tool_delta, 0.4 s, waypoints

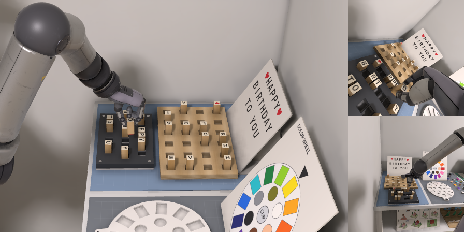R -69 834 1096, 1 100 0, 99 -1 16, 5, tips 13 26 104, 13 51 105, 5 37 56, -8 35 49. Base. Camera 927, 2 60 80, 100 -4 0

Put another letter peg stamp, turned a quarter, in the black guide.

R504486502501500513495t500507498i501494498m500500500r500500501 B500500500
